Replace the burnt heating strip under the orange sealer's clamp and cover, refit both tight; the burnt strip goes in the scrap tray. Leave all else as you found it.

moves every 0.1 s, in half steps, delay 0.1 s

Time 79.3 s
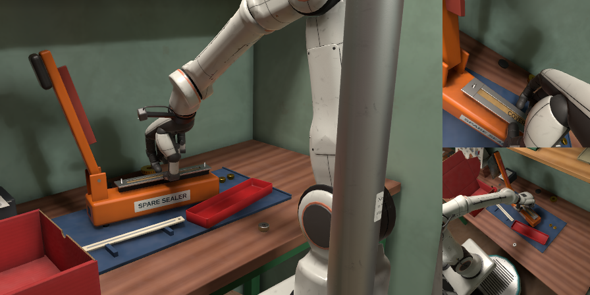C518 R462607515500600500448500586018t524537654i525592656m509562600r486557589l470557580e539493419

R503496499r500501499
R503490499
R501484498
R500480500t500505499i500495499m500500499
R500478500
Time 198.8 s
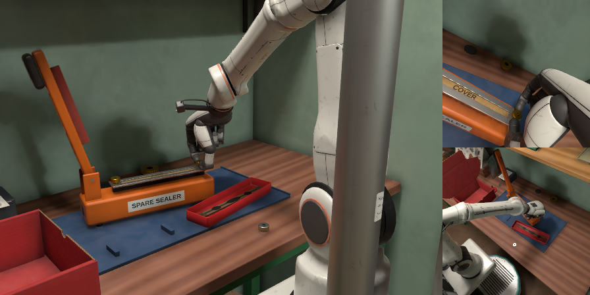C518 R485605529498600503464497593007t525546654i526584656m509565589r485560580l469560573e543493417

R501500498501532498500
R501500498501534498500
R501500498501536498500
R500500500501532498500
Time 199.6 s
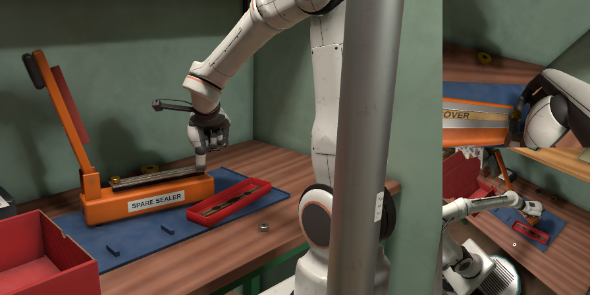C518 R486605529500600504499496600007t525545654i526584656m509565589r485560580l469560573e541493418

Rt500502499i500498499
Rt500499500i501500500r500499500
Ri500501500r500499500
Rt500499500i500502500
Rt500498500i499503500
Rt501497500
hold
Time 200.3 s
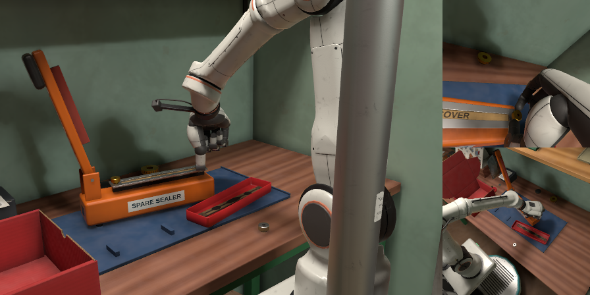C518 R485605529500600504499496600012t524543654i525587656m509565589r486560580l469560573e541493418

Rt500499500i500502500m500499504r500499502l500499502
Rt500501500i500502500m500499508l500500504
Rm500499508r500498508l500499505
Rm499500509l502496506
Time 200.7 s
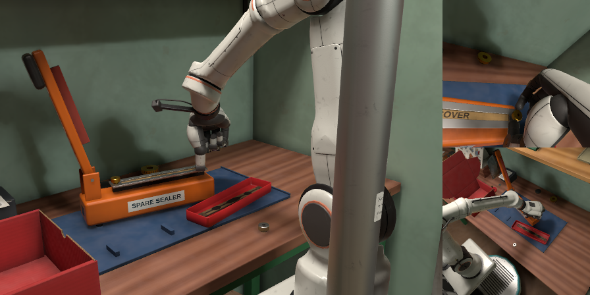C518 R485605529500600504499496600013t525542654i525590656m509563595r486559582l468559576e541493418

R501498498i500501500m499499507l502496505
Rm500500503r500500503l501498504
R501496498t499501500m500500503r500500503
R491496506r500500503l500500502
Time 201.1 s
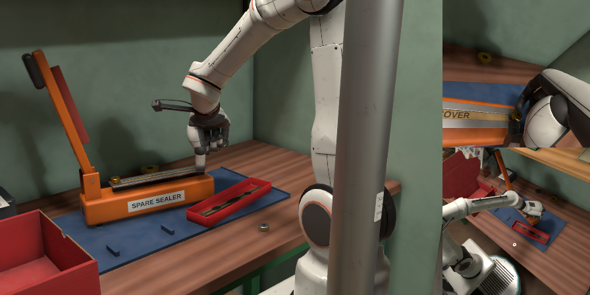C518 R485605529500600504499496600013t525542654i525591656m509563602r486557590l470555582e541493418

R480498516r500500503l500500502
R478500522m500499502r500500503
R482498524t501502500
R502500501
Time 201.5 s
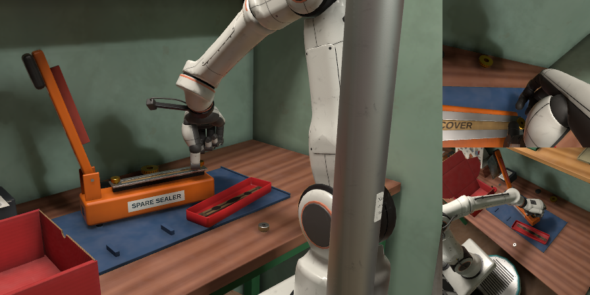C518 R482605532500600504499496600015t524540655i525591656m509562605r486557593l469555584e538494421

R525500469t500504499
R534498460
R527498474
R520500487t500499500
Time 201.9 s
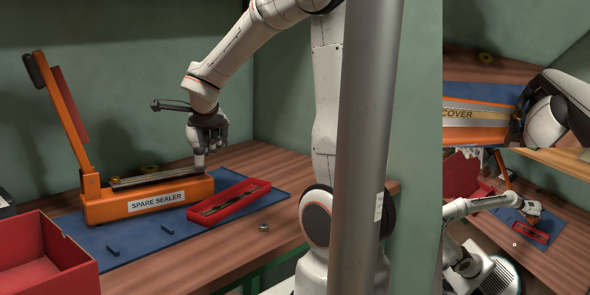C518 R485605527500600504499496600011t525544654i525591657m509561605r486557594l469555584e541493417

R520502487t500499500
R521502483i500497499
R519500479
R511500512i500495499
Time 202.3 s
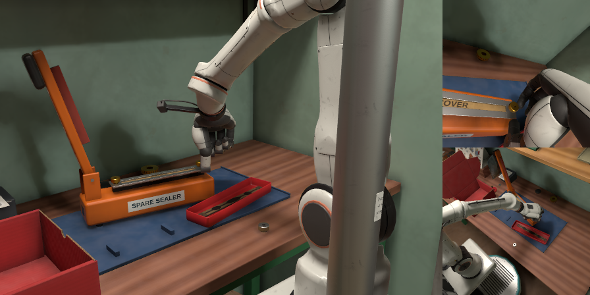C518 R489605525500600504499496600013t525543654i524593657m509561605r486557594l469555584e543493414

R505498561
R497498558
R490500512i500501500
R482498483t501501500
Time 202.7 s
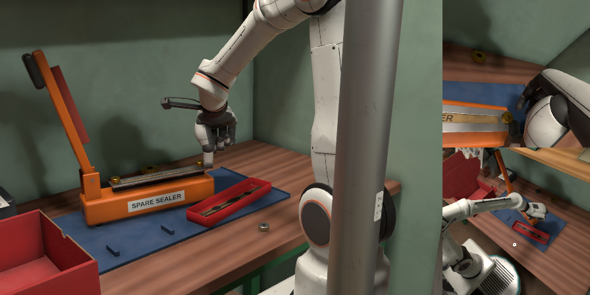C518 R489605532500600503499497600012t522542654i525590656m509561605r486557594l469555584e541493419

R473498482
R468498493500500500500t503501500
R468498505t504503500
R472498513
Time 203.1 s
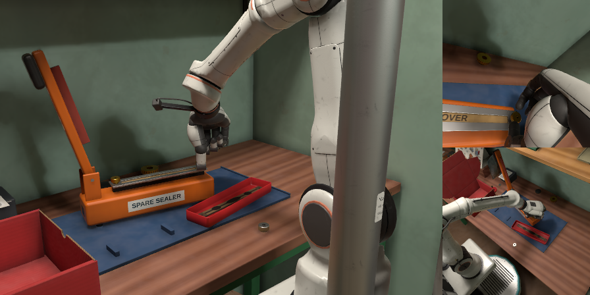C518 R485605530500600503499497600015t523540655i525591656m509561605r486557594l469555584e540493419

R478498519
R489500488t501505499
R499500440
R510498442t499501499
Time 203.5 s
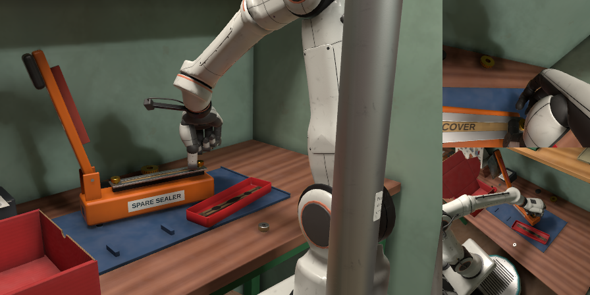C518 R481605527500600503499497600010t526544655i525591656m509562606r486557594l469555584e539493419

R515498484t499499500
R521500512t499498500
R528500512
R529500503t499499500
